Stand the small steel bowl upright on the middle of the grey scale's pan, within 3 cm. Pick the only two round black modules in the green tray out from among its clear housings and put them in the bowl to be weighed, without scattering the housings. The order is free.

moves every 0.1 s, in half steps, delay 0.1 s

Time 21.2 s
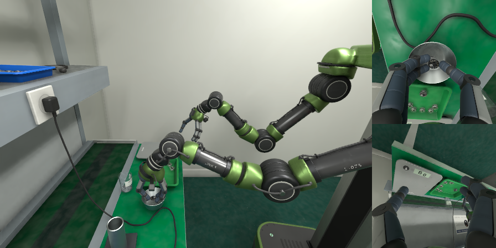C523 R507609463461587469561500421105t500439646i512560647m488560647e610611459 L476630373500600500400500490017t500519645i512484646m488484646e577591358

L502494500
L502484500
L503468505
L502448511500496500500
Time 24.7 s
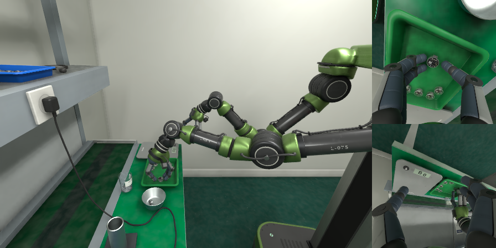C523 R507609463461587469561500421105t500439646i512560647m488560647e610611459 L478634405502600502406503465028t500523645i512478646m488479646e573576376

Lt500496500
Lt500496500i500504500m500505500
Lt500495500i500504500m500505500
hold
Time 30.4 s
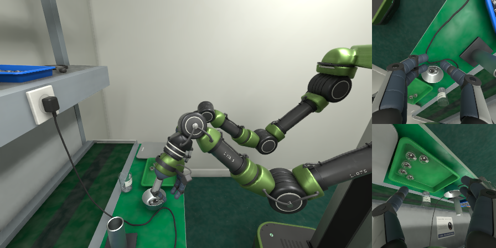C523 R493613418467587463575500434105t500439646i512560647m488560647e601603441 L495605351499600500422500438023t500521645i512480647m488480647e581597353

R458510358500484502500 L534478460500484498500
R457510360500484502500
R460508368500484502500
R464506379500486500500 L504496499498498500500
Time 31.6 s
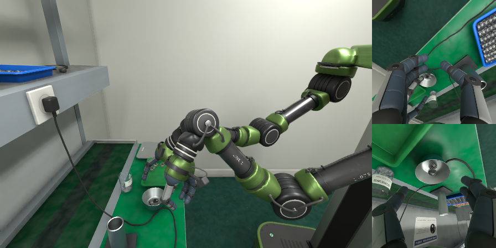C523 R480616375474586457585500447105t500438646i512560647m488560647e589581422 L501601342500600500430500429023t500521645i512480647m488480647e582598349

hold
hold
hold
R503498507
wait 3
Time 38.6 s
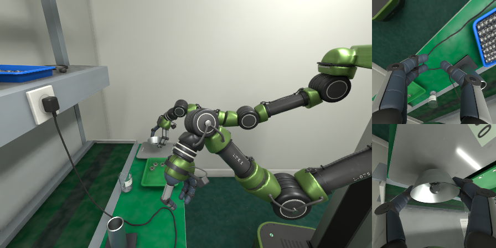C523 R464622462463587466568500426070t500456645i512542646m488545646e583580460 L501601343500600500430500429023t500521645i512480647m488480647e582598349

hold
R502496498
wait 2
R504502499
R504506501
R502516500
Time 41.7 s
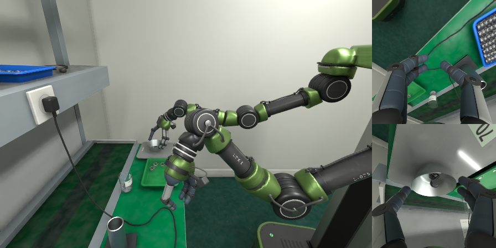C523 R464623462464587467567500426095t500443645i512555646m488555646e583579460 L501601343500600500430500429023t500521645i512480647m488480647e582598349

R521374516
R523374519
R522394514
R518418512
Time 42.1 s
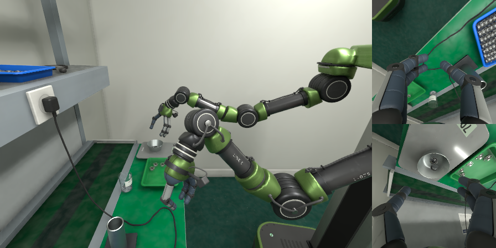C523 R466603465463587467567500426095t500443645i512555646m488555646e582577462 L501601343500600500430500429023t500521645i512480647m488480647e582598349

R513450507
hold
hold
hold
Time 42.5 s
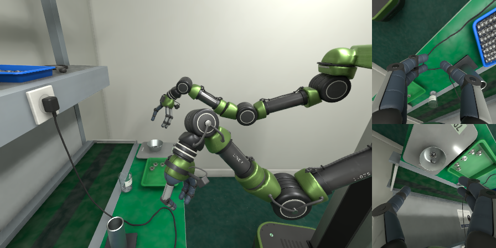C523 R468593466463587467568500426095t500443645i512555646m488555646e581575463 L501601343500600500430500429023t500521645i512480647m488480647e582598349

R502496500
hold
hold
hold
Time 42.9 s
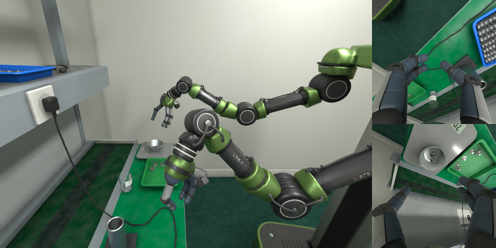C523 R468593466464587467568500426095t500443645i512555646m488555646e581575463 L501601343500600500430500429023t500521645i512480647m488480647e582598349

hold
hold
hold
hold
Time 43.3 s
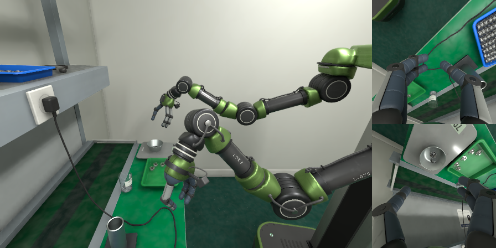C523 R468593466464587467568500426095t500443645i512555646m488555646e581575463 L501601343500600500430500429023t500521645i512480647m488480647e582598349

done
